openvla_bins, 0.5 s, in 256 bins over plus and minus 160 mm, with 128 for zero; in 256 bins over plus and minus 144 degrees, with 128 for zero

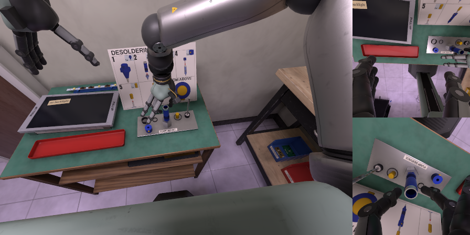R -46 -43 571, 0 59 81, -77 51 -37, 36, tips 0 -28 145, 23 99 132, 0 26 146, -23 98 134. L -305 -152 367, 0 59 81, 99 -9 7, 126, tips 0 76 145, 23 -74 147, 0 -74 147, -23 -74 147. Camera 581, 0 -59 -81

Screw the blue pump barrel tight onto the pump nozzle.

129 125 124 128 98 86 73 128 128 128 128 129 126 128 128 128 128 129 126 128 128 128 128 128 128 255 128 128 128 128 128 128 128 128 128 128 128 128
